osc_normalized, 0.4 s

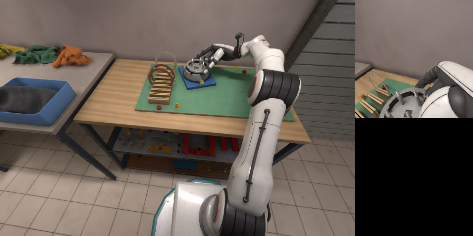R 788 97 859, -25 76 -60, 95 32 1, 90, tips 21 -9 177, 21 140 178, 9 64 89, -14 61 80, -31 59 72. Base. Head 5 52. Camera 17 163 1313, 62 6 -78, 9 -100 0

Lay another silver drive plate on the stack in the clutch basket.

[0.000, 0.000, 0.000, 0.000, 0.000, 0.000, -0.31, -0.002, -0.096, -0.020, -0.001, 0.100, -0.014, 0.000, 0.000, 0.000, 0.000, 0.000, 0.000, 0.000, 0.000, 0.000, 0.000, 0.000, 0.000, 0.000, 0.000]
